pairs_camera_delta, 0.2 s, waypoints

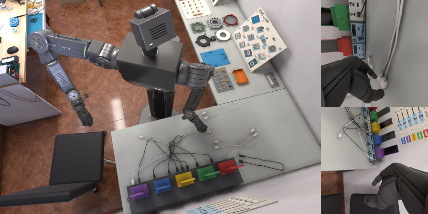R -443 100 1113, -26 65 71, 77 59 -25, 15, tips 13 20 105, 13 59 105, 6 37 62, -8 34 55, -18 33 50. L 319 150 1331, 70 12 71, -21 -90 37, 16, tips 12 -19 104, 12 -59 105, 5 -36 63, -8 -34 55, -18 -33 50. Base. Camera 2103, -1 -38 -93

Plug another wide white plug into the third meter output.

R: position x=+0 y=+1 z=+0 rotation rx=-0.2 ry=+0.2 rz=+0.4 thumb thumb_x=+0 thumb_y=+0 thumb_z=-1 index index_x=+0 index_y=+0 index_z=+0 middle middle_x=+0 middle_y=+0 middle_z=-1 ring ring_x=+0 ring_y=+0 ring_z=+0 little little_x=+0 little_y=+0 little_z=-1 | L: position x=-2 y=+3 z=+11 rotation rx=-0.2 ry=-0.3 rz=-0.1 grip=-1 thumb thumb_x=+0 thumb_y=+0 thumb_z=+0 index index_x=+0 index_y=+0 index_z=+0 middle middle_x=+0 middle_y=+1 middle_z=-1 ring ring_x=+0 ring_y=+0 ring_z=-1 little little_x=+0 little_y=+0 little_z=-1 | base forward=+0 left=+0 turn_left=+0.1
